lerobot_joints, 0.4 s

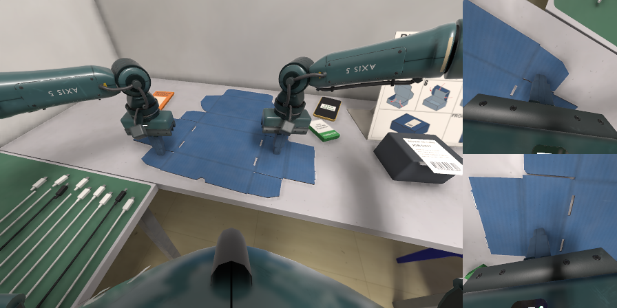R joints 116 28 -125 94 -65 68 -124, 480 -132 15, -1 2 -100, 3 100 2, 0. L joints 100 45 -101 100 -84 84 -128, 475 205 15, 1 0 -100, 3 100 0, 0. Torso joints 235. Base. Head 0 45. Camera 109 1 366, 71 0 -71, 0 -100 0
{"right_j1.pos": 116.3, "right_j2.pos": 27.6, "right_j3.pos": -124.5, "right_j4.pos": 94.4, "right_j5.pos": -65.2, "right_j6.pos": 67.9, "right_j7.pos": -123.9, "right_grip.pos": 0, "left_j1.pos": 100.1, "left_j2.pos": 44.8, "left_j3.pos": -101.3, "left_j4.pos": 99.6, "left_j5.pos": -84.2, "left_j6.pos": 84.4, "left_j7.pos": -127.8, "left_grip.pos": 0, "t1.pos": 235.0, "forward.pos": 0.0, "left.pos": 0.0, "turn_left.pos": 0.0, "pan.pos": 0.0, "tilt.pos": 45.0}

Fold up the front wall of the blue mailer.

{"right_j1.pos": 114.8, "right_j2.pos": 28.5, "right_j3.pos": -125.2, "right_j4.pos": 90.7, "right_j5.pos": -66.0, "right_j6.pos": 68.7, "right_j7.pos": -127.4, "right_grip.pos": 0, "left_j1.pos": 100.0, "left_j2.pos": 45.5, "left_j3.pos": -101.1, "left_j4.pos": 107.5, "left_j5.pos": -84.2, "left_j6.pos": 84.4, "left_j7.pos": -120.7, "left_grip.pos": 0, "t1.pos": 234.3, "forward.pos": 0.2, "left.pos": 0.1, "turn_left.pos": 0.0, "pan.pos": 0.0, "tilt.pos": 45.0}
